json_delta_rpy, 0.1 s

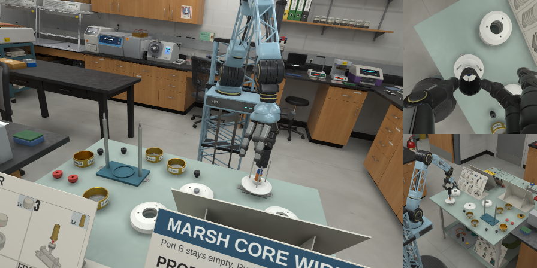R 675 235 209, 10 16 -98, 85 -52 0, 39, tips 0 -32 176, 30 99 175, 0 30 178, -30 102 173. Base. Camera 1526 152 619, -89 -17 -43, -24 96 11

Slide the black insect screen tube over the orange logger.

{"arm": {"grip": 0.16}}
